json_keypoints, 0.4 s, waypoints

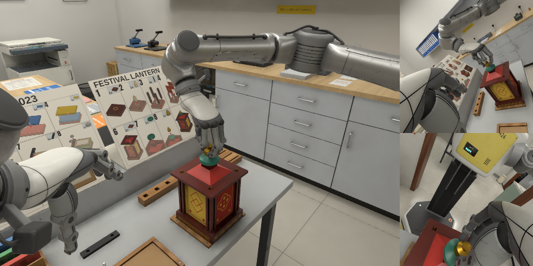R 585 24 242, 0 0 -100, -98 19 0, 22, tips 15 31 135, 26 70 135, 7 70 135, -11 43 71. L 522 352 304, 17 -29 -94, -48 81 -34, 104, tips 9 10 133, 25 -112 135, 6 -113 135, -11 -113 131. Base. Camera 187 463 584, 62 -64 -45, -72 -69 -2
{"right": {"points": [585.4, 23.5, 362.2, 606.2, 19.6, 242.2, 564.6, 27.9, 242.2], "thumb": [15.3, 31.2, 134.6], "index": [25.9, 69.7, 135.2], "middle": [6.7, 70.1, 135.5], "ring": [-11.1, 43.3, 71.0]}, "left": {"points": [501.4, 387.6, 416.5, 492.5, 402.7, 282.7, 551.4, 302.3, 324.6], "thumb": [8.8, 10.0, 133.1], "index": [24.9, -112.4, 134.9], "middle": [6.5, -112.7, 135.3], "ring": [-11.4, -113.2, 131.3]}, "base": [0.0, 0.0, 0.000]}

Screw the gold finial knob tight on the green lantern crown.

{"right": {"points": [585.6, 23.6, 362.2, 596.4, 21.5, 242.2, 574.6, 26.1, 242.2], "thumb": [18.1, 59.1, 124.3], "index": [24.0, 56.6, 130.8], "middle": [5.7, 57.3, 130.0], "ring": [-11.1, 43.3, 68.5]}, "left": {"points": [501.2, 387.4, 416.6, 492.4, 402.5, 282.8, 551.3, 302.2, 324.7], "thumb": [8.8, 9.9, 133.1], "middle": [6.5, -112.6, 135.3], "ring": [-11.4, -113.1, 131.3]}, "base": [-0.1, 0.0, 0.000]}
